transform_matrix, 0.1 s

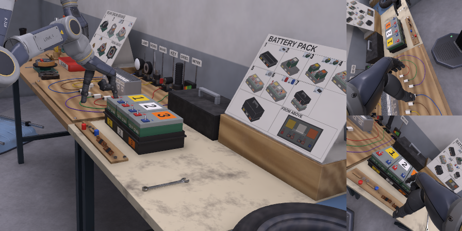R 360 -199 166, 0 0 -100, 100 10 0, 64, tips 15 -7 124, 15 100 125, 6 43 75, -10 40 67, -22 39 59. L 420 270 251, -7 25 -97, -25 93 26, 85, tips 15 3 124, 21 -97 125, 4 -97 125, -12 -98 122, -27 -94 107. Base. Camera -91 -1344 534, 50 80 -32, 86 -51 6
right matrix: -0.098 0.995 -0.002 0.360 0.995 0.098 -0.002 -0.199 -0.002 -0.003 -1.000 0.166; gripper: 0.064; thumb: 0.015 -0.007 0.124; index: 0.015 0.100 0.125; middle: 0.006 0.043 0.075; ring: -0.010 0.040 0.067; little: -0.022 0.039 0.059
left matrix: -0.967 -0.248 -0.066 0.420 -0.257 0.933 0.250 0.270 0.000 0.259 -0.966 0.251; gripper: 0.085; thumb: 0.015 0.003 0.124; index: 0.021 -0.097 0.125; middle: 0.004 -0.097 0.125; ring: -0.012 -0.098 0.122; little: -0.027 -0.094 0.107
base: 0.000 0.000 0.000

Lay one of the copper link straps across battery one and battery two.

right matrix: -0.278 0.961 -0.003 0.361 0.961 0.278 -0.003 -0.199 -0.002 -0.004 -1.000 0.166; gripper: 0.049; thumb: 0.015 0.004 0.123; index: 0.015 0.086 0.119; middle: 0.006 0.043 0.074; little: -0.021 0.039 0.059
left matrix: -0.966 -0.248 -0.066 0.420 -0.257 0.933 0.252 0.270 -0.001 0.261 -0.965 0.251; little: -0.028 -0.097 0.106
